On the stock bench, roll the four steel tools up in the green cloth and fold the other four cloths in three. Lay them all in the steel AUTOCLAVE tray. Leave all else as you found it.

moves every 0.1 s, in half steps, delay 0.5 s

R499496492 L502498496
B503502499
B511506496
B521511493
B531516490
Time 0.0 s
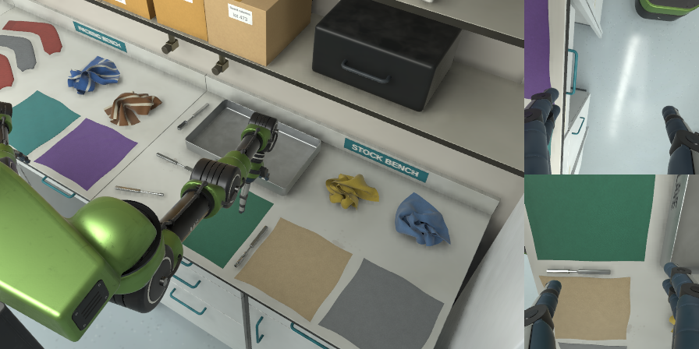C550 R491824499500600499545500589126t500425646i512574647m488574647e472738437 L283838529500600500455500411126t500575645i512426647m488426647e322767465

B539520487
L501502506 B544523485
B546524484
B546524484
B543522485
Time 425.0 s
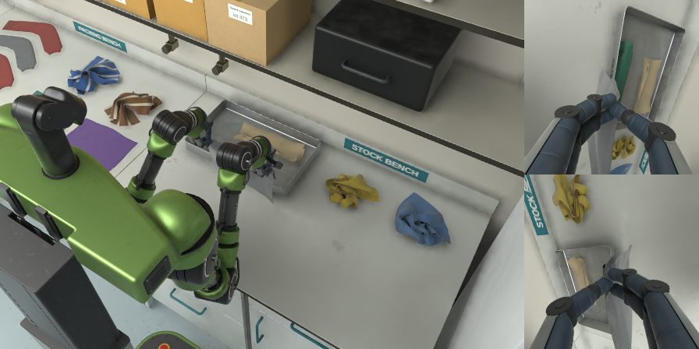C550 R500801506521593531446537424000t500492645i512504646m488504647e465818417 L452802536520593531545463581000t500506645i512497646m488497647e388819466

hold
hold
hold
hold
hold
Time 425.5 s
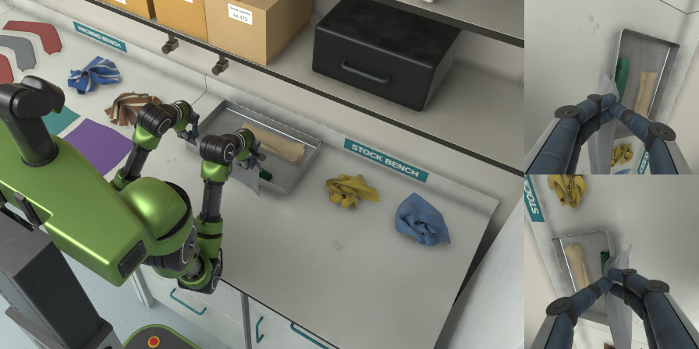C550 R490801512521593531446537424000t500492645i512504646m488504647e456819423 L442802542520593531545463581000t500506645i512497646m488497647e378819472

hold
R505496506502500500500 L505496506502500500500
R510494515504500498500 L510494515504500498500
R515492529508500495500 L515492529508500495500
R520492538510500495500 L518490540509500493500
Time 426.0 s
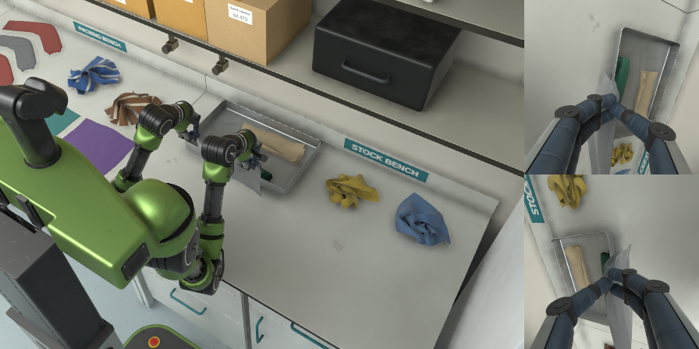C550 R491801512520593531446537424000t500492645i512504646m488504647e456818423 L443802542519593531545463581000t500506645i512497646m488497647e379819472

R527492547511500493500 L523490550511500493500
R532490555513500493500 L528490557513500491500
R534492559513500491500 L532490561513500491500
R536494561515500490500 L534494561513500491500
R536498561513500493500 L534496561513500491500
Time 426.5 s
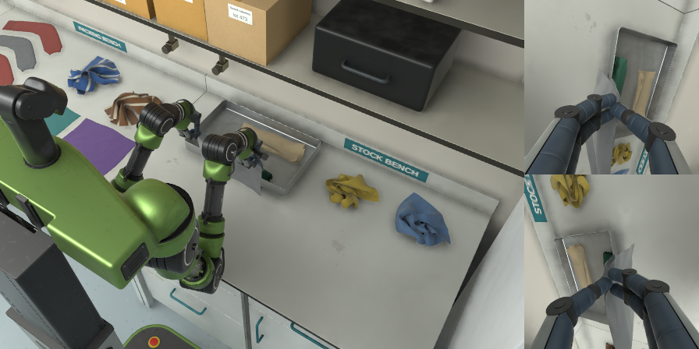C550 R492801514521592533447539425000t500492645i512504646m488504647e456818424 L444801544520592533545462581000t500506645i512497646m488497647e379818473

R536500561513500493500 L536500561513500493500
R538500560513500493500 L536502561513500493500
R538504558513500491500 L538504560513500493500
R538506558513500491500 L538506560513500491500
R536510559513500493500 L536510559513500491500
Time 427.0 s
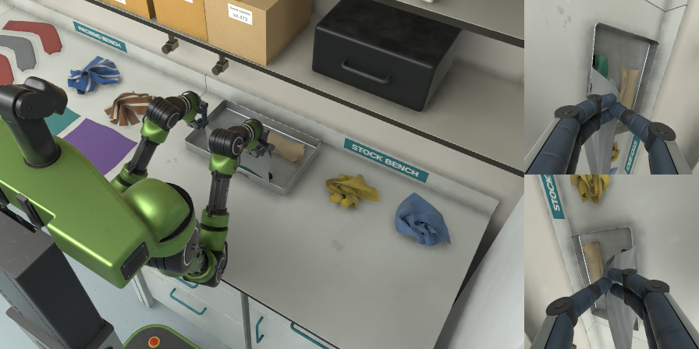C550 R499799525526588540449547428000t500492645i512504646m488504647e458816428 L450800555525588540542453577000t500506645i512497646m488497647e382817476

R536512559513500493500 L536512559513500493500
R536514559511500493500 L536516559511500493500
R536520557510500495500 L536520557510500495500
R536526555508500495500 L534526555508500495500
R533530549 L531530549506500495500
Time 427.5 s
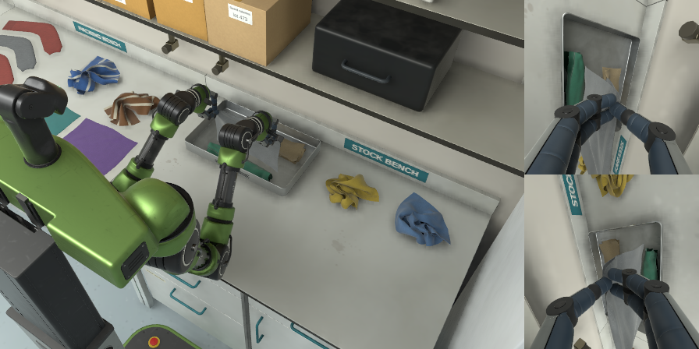C550 R506800537530583547451556433000t500492645i512504646m488504647e461814432 L458800568529583547540445573000t500506645i512497646m488497647e385815480

R526532542506500497500 L526532542506500495500
R519528530 L519528530
R514524523504500498500 L512524521
L507514511
L503506506
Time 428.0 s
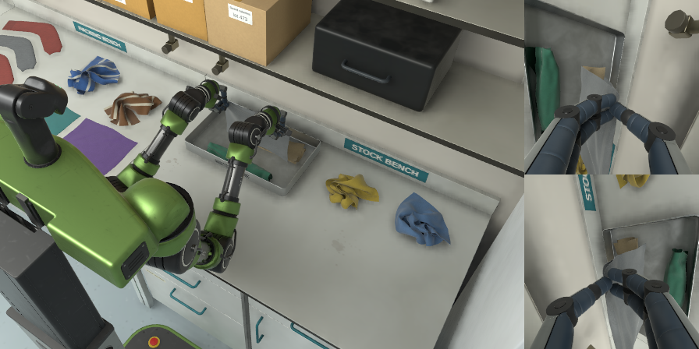C550 R515804551534578552454562437000t500492645i512504646m488504647e464811438 L466805581533578553537438569000t500506645i512497646m488497647e388812485

hold
hold
hold
hold
hold
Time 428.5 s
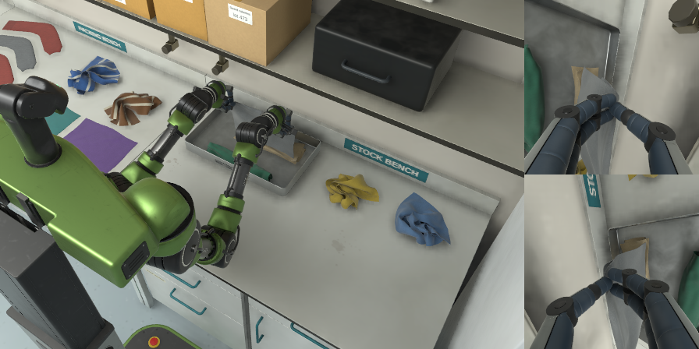C550 R518809556534577554455564438000t500492645i512504646m488504647e465810439 L470809587534577554536436568000t500506645i512497646m488497647e389811487

hold
R500500496 L500496498
hold
hold
R500498498
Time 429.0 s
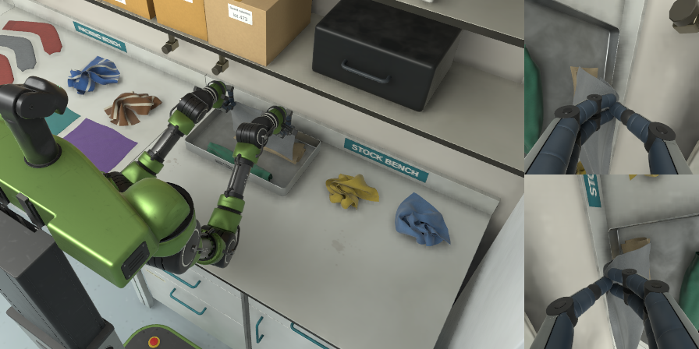C550 R518809557535577554455564438000t500492645i512504646m488504647e465810439 L470810587534577554536436568000t500506645i512497646m488497647e389811487

hold
L498498498
hold
hold
hold
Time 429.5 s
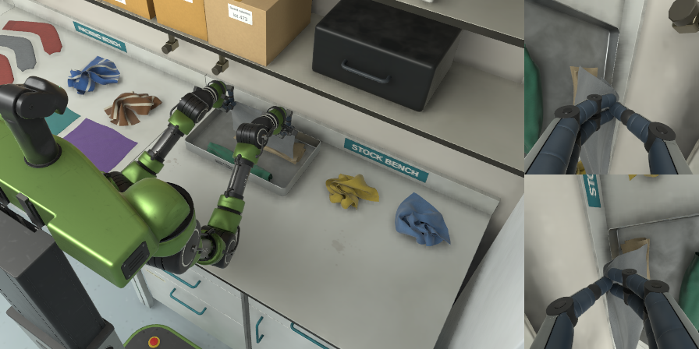C550 R518810556535577554455564438000t500492645i512504646m488504647e465810439 L470810587534577554536436568000t500506645i512497646m488497647e389811487

hold
hold
hold
hold
hold
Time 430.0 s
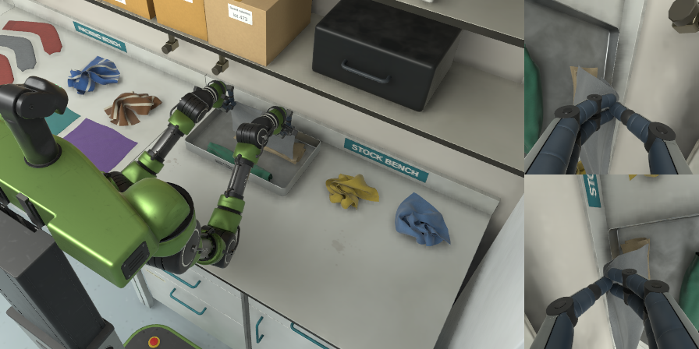C550 R519810557535577554455564438000t500492645i512504646m488504647e465810439 L470810587534577554536436568000t500506645i512497646m488497647e389811487

hold
hold
hold
hold
hold
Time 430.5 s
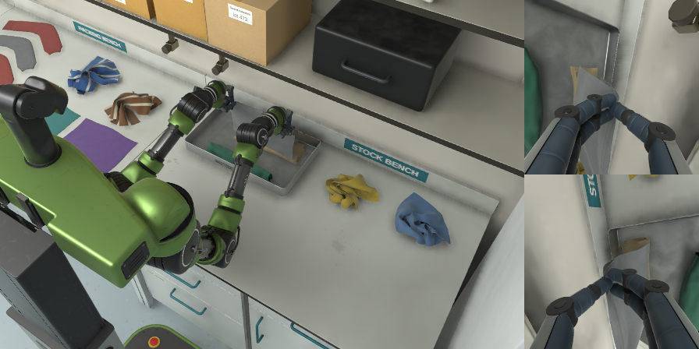C550 R519810557535577554455564438000t500492645i512504646m488504647e465810439 L470810587534577554536436568000t500506645i512497646m488497647e389811487

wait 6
R506506497500498500500 L501506492
R510514497 L503514488
R516524498500496498500 L507524485500498498500
R516528502 L509532487500496498500
R515530509500496498500 L510534497
R513530513 L511534507500498498500
R514530519 L512532515
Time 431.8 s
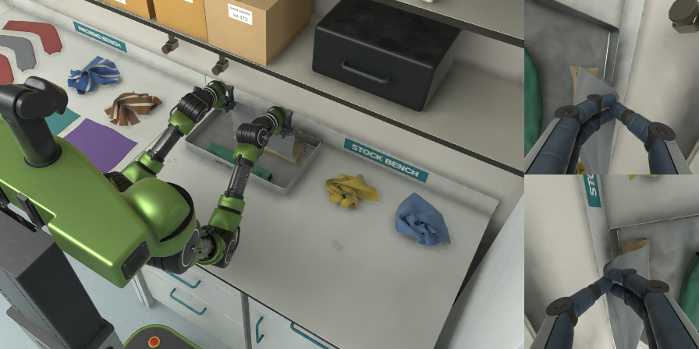C550 R519811557534577554455564438000t500492645i512504646m488504647e465810439 L470810587534577554536436568000t500506645i512497646m488497647e389811487

R514530521 L512530521
R514528523 L512530523
R514526523 L514528523
R514526523 L514526523
R514526523 L514524523
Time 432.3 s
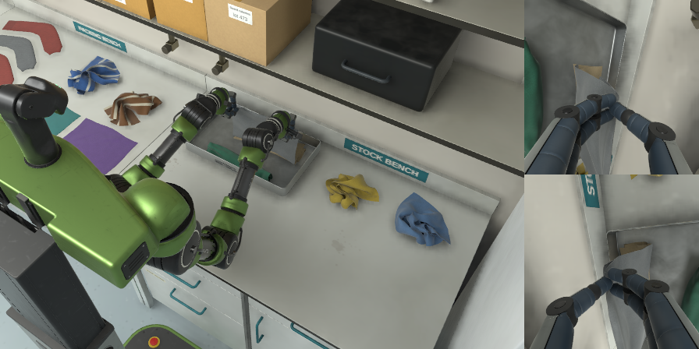C550 R522816558534577555457564437000t500492645i512504646m488504647e466810439 L472816586534577555534436569000t500506645i512497646m488497647e389812485

R514526523 L515526525
R514526523 L517524524
R514526523 L515526525
R514526523 L515526525
R514526523 L515526525
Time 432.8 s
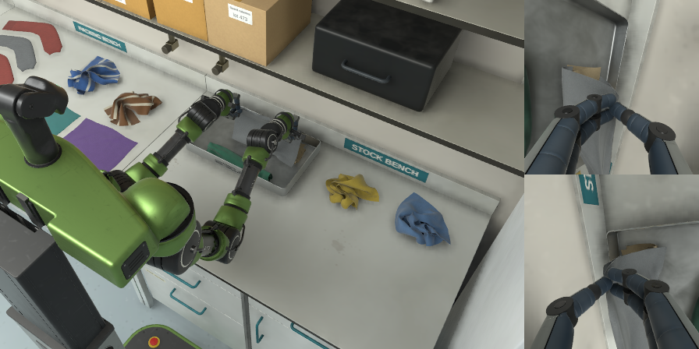C550 R525822563534577555457564437000t500492645i512504646m488504647e468808442 L475822591534576555534436569000t500506645i512497646m488497647e390810488

R514526523 L515526525
R514526523 L514526523
R514526523500502500500 L515526525
R514528521 L514526523
R514526521 L515524525500502500500
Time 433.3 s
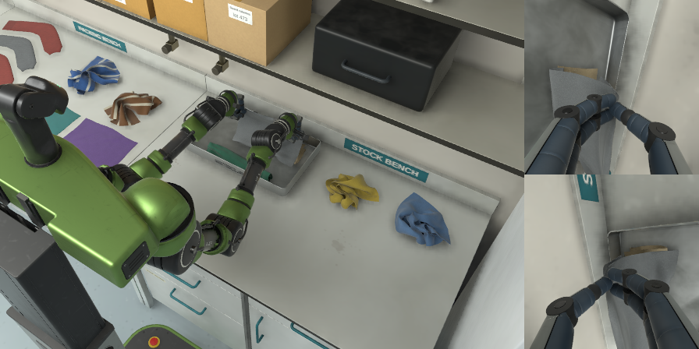C550 R528828568534577555457564437000t500492645i512504646m488504647e470805446 L479828596534576555534436569000t500506645i512497646m488497647e393807491

R512524519 L512524521
R510520517 L510520519
L507514511
R502504504
hold
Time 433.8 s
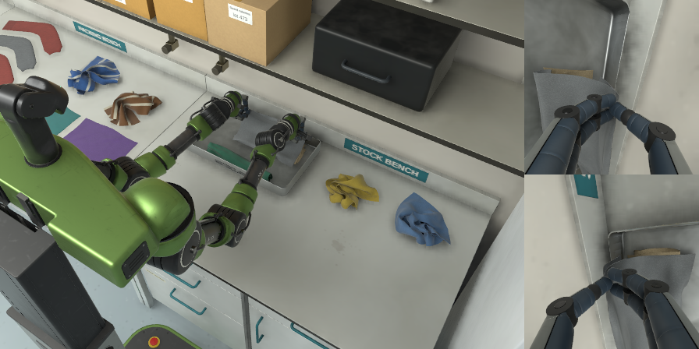C550 R531834573534577554457564437000t500492645i512504646m488504647e472801450 L482834602534576555534436569000t500506645i512497646m488497647e396803495

hold
hold
hold
hold
R500496496
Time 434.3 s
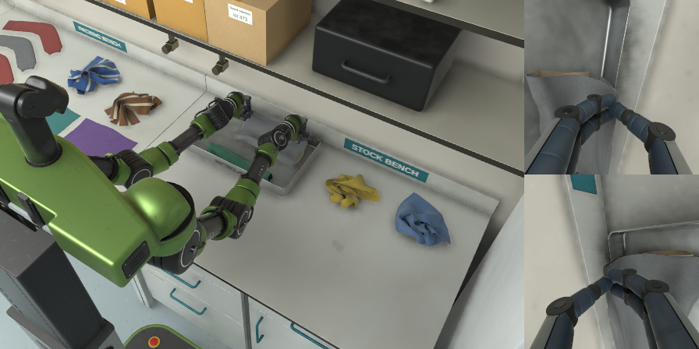C550 R533837576534577554456564437000t500492645i512504646m488504647e474797454 L484837605535577554535436568000t500506645i512497646m488497647e399799499

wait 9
R495496488500500502500 L493498491500500502500
R490498479 L488500483
R485502471498502502500 L483502476500502504500
R481506468498502502500 L481506472498502504500
R479506468498502502500 L481506472
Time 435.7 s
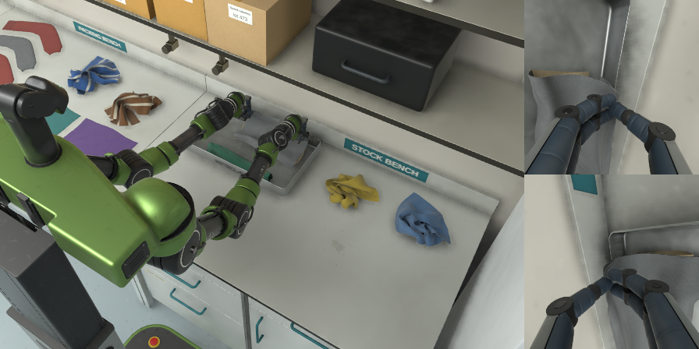C550 R533837576534577554456564437000t500492645i512504646m488504647e474797454 L484837605535577554535436568000t500506645i512497646m488497647e399799499

R481510468 L481510472
R481510470498500502500 L481512474498500502500
R481514470496500502500 L481516476496500502500
R481514472 L482516478496500502500
R481518472496502502500 L482518478496500502500
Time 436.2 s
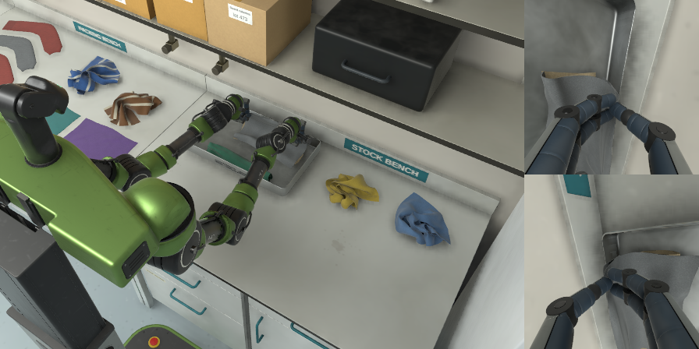C550 R531838572534577554455563437000t500492645i512504646m488504647e472800451 L482838602533577554537437568000t500506645i512497646m488497647e397802497

R481518474 L482518478496500502500
R483520474496502504500 L484518478
R483520476 L484522478496502502500
R483522476496500504500 L486522479496502504500
R484522478494500505500 L486522481494500505500
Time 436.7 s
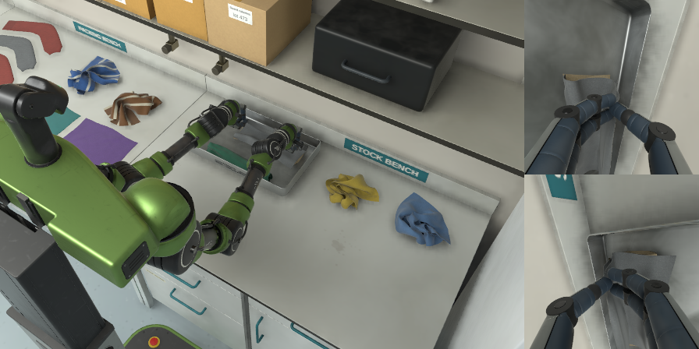C550 R527841567533579552454562436000t500492645i512504646m488504647e470805446 L479841597532579552538439569000t500506645i512497646m488497647e394806493

R486522477 L486524483494500505500
R486526479494500503500 L488524483
R488528479494500503500 L488526485496500502500
R488528483 L490526485496500502500
R490528483496500502500 L491528487
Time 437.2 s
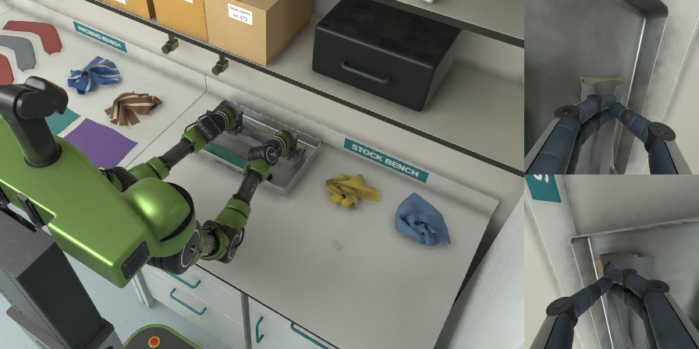C550 R524845562531581550452559435000t500492645i512504646m488504647e467808442 L476846593531581550539441571000t500506645i512497646m488497647e391808490

R490528485 L493528489
R493526487498500502500 L493526491498500502500
R495518490 L495516492
R497510494
hold
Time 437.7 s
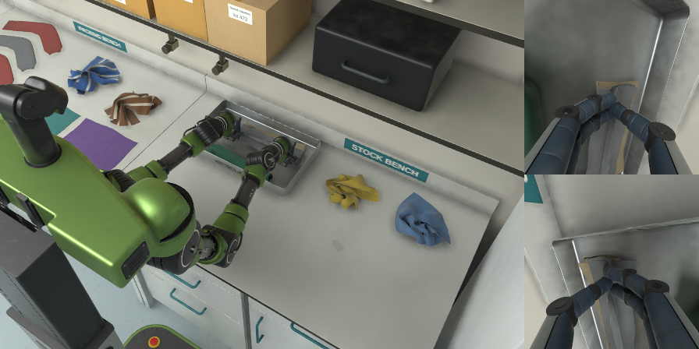C550 R522851559530583547451556433000t500492645i512504646m488504647e466810439 L474851590529583548540444572000t500506645i512497646m488497647e390810488

hold
hold
hold
L498498498
hold
